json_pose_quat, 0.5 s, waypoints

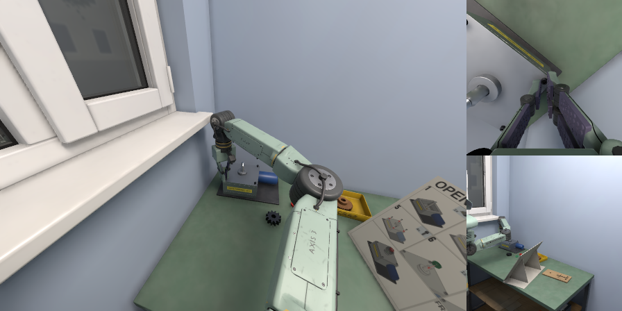R 761 229 101, 0 0 -100, -69 72 0, 8. Base. Camera 242 27 537, 82 26 -51, 30 -95 0
{"arm": {"position": [0.761, 0.229, 0.101], "rotation": [0.000, 0.374, -0.928, 0.000], "gripper": 0.008}, "base": [0.000, 0.000, 0.000]}

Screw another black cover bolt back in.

{"arm": {"position": [0.761, 0.222, 0.101], "rotation": [0.000, -0.182, -0.983, 0.000], "gripper": 0.007}}
